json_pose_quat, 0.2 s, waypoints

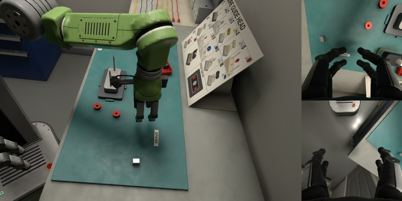R 522 93 190, 0 0 -100, 0 100 0, 126, tips 18 -74 147, 18 74 147, -18 74 147, -18 -74 147. L 515 471 116, -1 0 -100, -88 48 0, 26, tips 18 21 147, 18 -21 147, -18 -21 147, -18 21 147. Base. Camera 774 241 580, -46 45 -77, 60 80 11
{"right": {"position": [0.522, 0.093, 0.190], "rotation": [0.001, 0.000, -1.000, 0.001], "gripper": 0.126, "thumb": [0.018, -0.074, 0.147], "index": [0.018, 0.074, 0.147], "middle": [-0.018, 0.074, 0.147], "ring": [-0.018, -0.074, 0.147]}, "left": {"position": [0.515, 0.471, 0.116], "rotation": [0.004, 0.509, -0.860, 0.000], "gripper": 0.026, "thumb": [0.018, 0.021, 0.147], "index": [0.018, -0.021, 0.147], "middle": [-0.018, -0.021, 0.147], "ring": [-0.018, 0.021, 0.147]}, "base": [0.000, 0.000, 0.000]}

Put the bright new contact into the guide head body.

{"right": {"position": [0.522, 0.092, 0.190], "rotation": [0.001, 0.000, -1.000, 0.000]}, "left": {"position": [0.548, 0.430, 0.107], "rotation": [0.003, 0.498, -0.867, 0.004], "middle": [-0.018, -0.021, 0.146]}}
